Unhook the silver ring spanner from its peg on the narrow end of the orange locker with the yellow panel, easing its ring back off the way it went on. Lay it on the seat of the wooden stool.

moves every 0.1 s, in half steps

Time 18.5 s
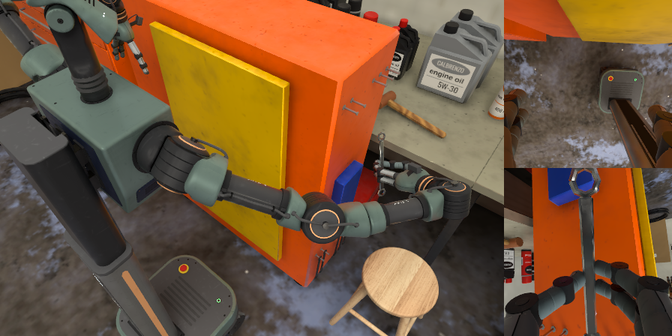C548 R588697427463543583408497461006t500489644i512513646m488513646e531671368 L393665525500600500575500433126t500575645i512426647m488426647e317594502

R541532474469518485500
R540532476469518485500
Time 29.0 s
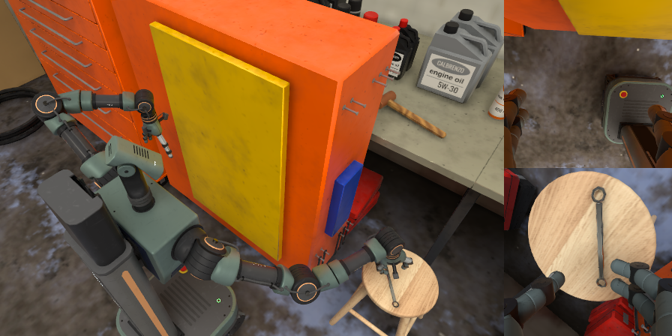C548 R621819410532594507405532504049t500466645i512532646m488532646e529776377 L393765525500600500575500433126t500575645i512426647m488426647e318694502

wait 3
R500498500
R502498500
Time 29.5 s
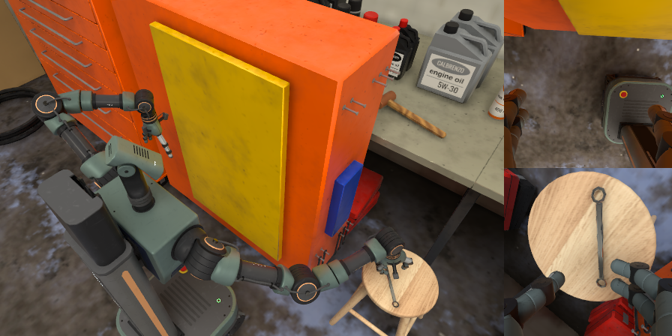C548 R621819410532594507405532504049t500466645i512532646m488532646e529776377 L393765525500600500575500433126t500575645i512426647m488426647e318694502

hold
hold
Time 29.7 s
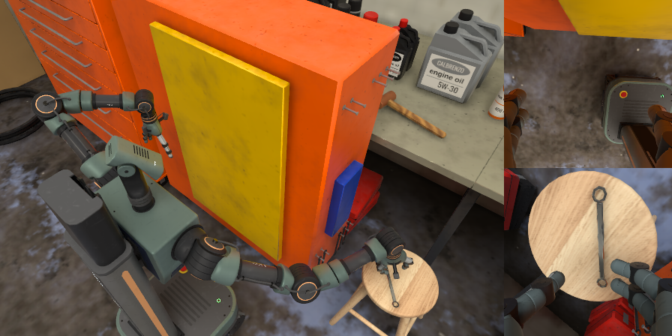C548 R621819410532594507405532504049t500466645i512532646m488532646e529776377 L393765525500600500575500433126t500575645i512426647m488426647e318694502

hold
hold
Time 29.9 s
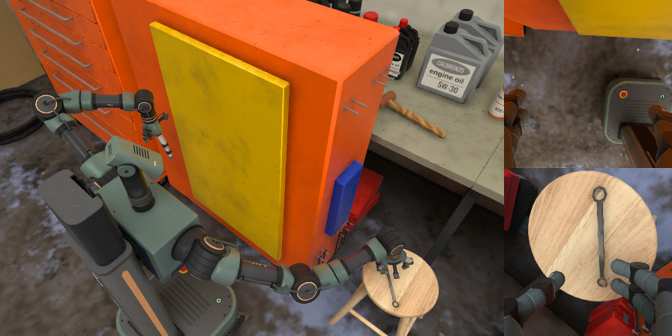C548 R621819410532594507405532504049t500466645i512532646m488532646e529776377 L393765525500600500575500433126t500575645i512426647m488426647e318694502

hold
hold
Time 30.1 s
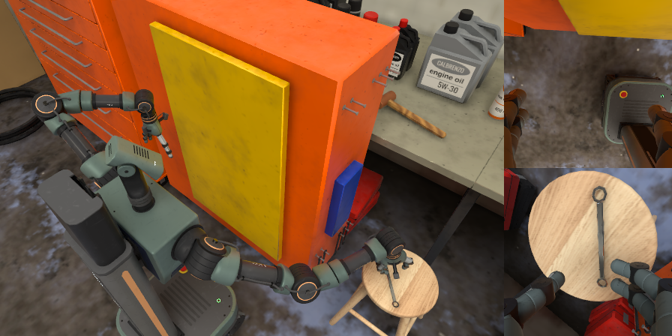C548 R621819410532594507405532504049t500466645i512532646m488532646e529776377 L393765525500600500575500433126t500575645i512426647m488426647e318694502

hold
hold
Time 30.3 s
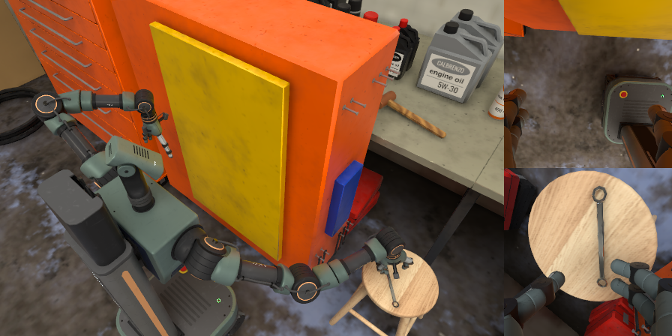C548 R621819410532594507405532504049t500466645i512532646m488532646e529776377 L393765525500600500575500433126t500575645i512426647m488426647e318694502

done
